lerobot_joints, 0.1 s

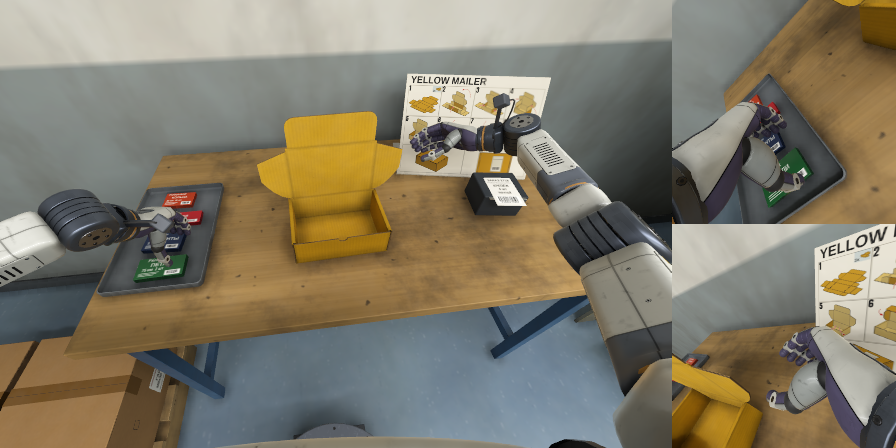R joints 68 33 -51 35 122 -63 -8, 744 -248 171, -12 86 -50, 99 14 0, 54, tips 15 12 124, 21 81 126, 4 82 125, -12 82 122, -27 84 109. L joints 57 77 -69 117 53 -55 46, 511 348 85, -2 1 -100, -100 4 2, 73, tips 15 -3 124, 21 -91 125, 4 -91 125, -12 -92 122, -28 -93 108. Torso joints 672. Base. Head -2 49. Camera 128 -3 580, 66 -2 -75, -3 -100 0
{"right_j1.pos": 67.7, "right_j2.pos": 32.9, "right_j3.pos": -51.0, "right_j4.pos": 35.2, "right_j5.pos": 121.8, "right_j6.pos": -62.9, "right_j7.pos": -7.8, "right_grip.pos": 56, "right_thumb_x.pos": 14.8, "right_thumb_y.pos": 12.4, "right_thumb_z.pos": 124.0, "right_index_x.pos": 21.1, "right_index_y.pos": 81.3, "right_index_z.pos": 125.5, "right_middle_x.pos": 4.5, "right_middle_y.pos": 81.7, "right_middle_z.pos": 125.5, "right_ring_x.pos": -12.3, "right_ring_y.pos": 81.9, "right_ring_z.pos": 122.1, "right_little_x.pos": -27.4, "right_little_y.pos": 84.2, "right_little_z.pos": 108.9, "left_j1.pos": 57.0, "left_j2.pos": 77.2, "left_j3.pos": -69.5, "left_j4.pos": 117.0, "left_j5.pos": 52.8, "left_j6.pos": -55.4, "left_j7.pos": 46.2, "left_grip.pos": 76, "left_thumb_x.pos": 14.7, "left_thumb_y.pos": -2.5, "left_thumb_z.pos": 124.0, "left_index_x.pos": 21.3, "left_index_y.pos": -90.9, "left_index_z.pos": 125.5, "left_middle_x.pos": 4.1, "left_middle_y.pos": -91.0, "left_middle_z.pos": 125.3, "left_ring_x.pos": -12.1, "left_ring_y.pos": -91.9, "left_ring_z.pos": 122.1, "left_little_x.pos": -27.5, "left_little_y.pos": -93.4, "left_little_z.pos": 107.6, "t1.pos": 671.5, "forward.pos": 0.0, "left.pos": 0.0, "turn_left.pos": 0.0, "pan.pos": -1.9, "tilt.pos": 48.7}

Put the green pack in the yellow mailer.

{"right_j1.pos": 67.7, "right_j2.pos": 33.0, "right_j3.pos": -51.0, "right_j4.pos": 35.3, "right_j5.pos": 121.8, "right_j6.pos": -62.9, "right_j7.pos": -7.7, "right_grip.pos": 57, "right_thumb_x.pos": 14.9, "right_thumb_y.pos": 12.1, "right_thumb_z.pos": 124.0, "right_index_x.pos": 21.1, "right_index_y.pos": 82.0, "right_index_z.pos": 125.3, "right_middle_x.pos": 4.5, "right_middle_y.pos": 81.8, "right_middle_z.pos": 125.4, "right_ring_x.pos": -12.4, "right_ring_y.pos": 81.6, "right_ring_z.pos": 122.1, "right_little_x.pos": -27.2, "right_little_y.pos": 83.9, "right_little_z.pos": 108.8, "left_j1.pos": 53.5, "left_j2.pos": 82.1, "left_j3.pos": -69.7, "left_j4.pos": 116.1, "left_j5.pos": 49.0, "left_j6.pos": -52.6, "left_j7.pos": 53.7, "left_grip.pos": 76, "left_thumb_x.pos": 14.7, "left_thumb_y.pos": -2.6, "left_thumb_z.pos": 124.1, "left_index_x.pos": 21.3, "left_index_y.pos": -91.1, "left_index_z.pos": 125.5, "left_middle_x.pos": 4.1, "left_middle_y.pos": -90.9, "left_middle_z.pos": 125.0, "left_ring_x.pos": -12.1, "left_ring_y.pos": -92.1, "left_ring_z.pos": 122.1, "left_little_x.pos": -27.5, "left_little_y.pos": -93.7, "left_little_z.pos": 108.1, "t1.pos": 671.5, "forward.pos": 0.0, "left.pos": 0.0, "turn_left.pos": 0.0, "pan.pos": -1.9, "tilt.pos": 48.6}
